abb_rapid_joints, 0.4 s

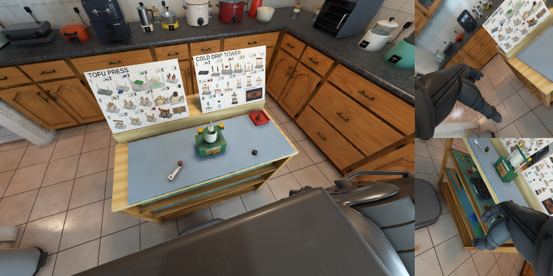R joints 15 107 -104 122 85 25 -33, 122 -411 848, -7 -6 -100, 86 51 -9, 42, tips 13 12 104, 20 66 105, 5 67 105, -8 34 56, -18 33 50. L joints 66 124 -58 121 107 -56 1, 325 488 1187, 0 0 -100, -100 0 0, 81, tips 13 10 103, 18 -89 104, 3 -89 105, -11 -90 102, -24 -88 86. Torso joints 804. Base. Head -17 54. Camera 120 -22 1464, 56 -17 -81, -29 -96 0
T_ROB_R: MoveAbsJ [14.7,106.5,-104.2,122.1,84.9,25.5,-33.4], vmax, fine, tool0;
T_ROB_R: g_MoveTo 41.9;
T_ROB_R: Set_thumb [12.5,12.0,104.4];
T_ROB_R: Set_index [19.9,66.3,105.4];
T_ROB_R: Set_middle [5.2,66.6,105.4];
T_ROB_R: Set_ring [-8.3,34.2,55.6];
T_ROB_R: Set_little [-17.7,32.8,49.8];
T_ROB_L: MoveAbsJ [66.2,124.3,-58.2,121.1,106.7,-56.1,1.1], vmax, fine, tool0;
T_ROB_L: g_MoveTo 80.6;
T_ROB_L: Set_thumb [12.6,10.3,103.3];
T_ROB_L: Set_index [17.8,-89.0,104.3];
T_ROB_L: Set_middle [3.4,-89.5,105.3];
T_ROB_L: Set_ring [-10.6,-90.1,102.1];
T_ROB_L: Set_little [-23.7,-87.8,85.8];
Set_torso [804.0];
Set_base [0.0,0.0,0.0];
Set_head [-17.1,54.4];

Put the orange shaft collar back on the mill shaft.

T_ROB_R: MoveAbsJ [6.0,78.8,-117.9,98.9,93.4,56.4,-31.0], vmax, fine, tool0;
T_ROB_R: Set_thumb [12.6,12.3,104.4];
T_ROB_R: Set_index [20.3,66.0,105.4];
T_ROB_R: Set_middle [5.2,65.8,105.3];
T_ROB_R: Set_ring [-8.3,34.2,55.7];
T_ROB_R: Set_little [-17.5,32.8,49.8];
T_ROB_L: MoveAbsJ [66.2,124.3,-58.3,121.1,106.7,-56.0,1.1], vmax, fine, tool0;
Set_base [0.0,-0.1,0.0];
